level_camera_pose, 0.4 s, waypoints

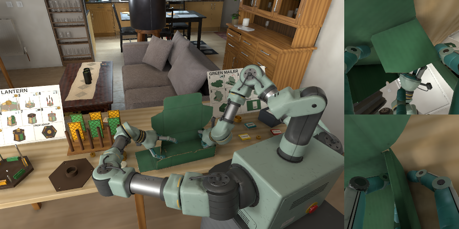R 185 778 921, -19 70 69, 78 53 -32, 20, tips 0 -18 146, 17 8 146, -16 5 145. L -17 745 830, 77 57 29, -31 -6 95, 110, tips 0 64 147, 53 -32 146, -54 -32 147. Base. Camera 1605, 1 56 83, 100 -1 0
R546694480481570569578553468020t500500500i500500500m500500500 L496686458577557529469494595110t500500500i500500500m500500500 B500500500

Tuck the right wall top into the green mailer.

R547679474482576562577550460033t500495501i504503501m494509502 L496689457576557530471489595120t500478500i545504485
